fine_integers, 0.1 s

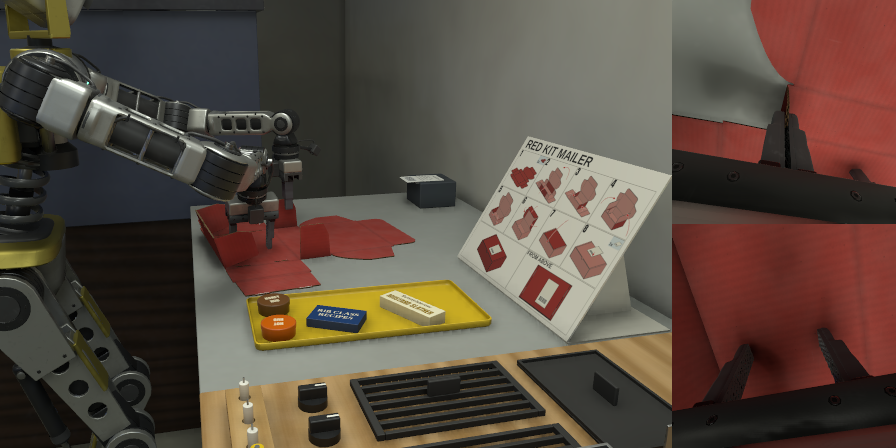R 420 53 17, -1 21 -98, 100 5 0, 71. L 545 208 64, 1 1 -100, 5 -100 -1, 2. Base. Camera 178 -1295 465, 30 91 -28, 95 -32 -1
41960,5340,1652,-20568,-21575,-2187,7051,54549,20755,6441,-31353,-765,-123,219,0,0,0

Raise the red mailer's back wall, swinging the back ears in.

41935,5322,725,-20565,-21565,-2179,7052,53793,20702,6841,-31445,-779,-78,408,5,-19,-5
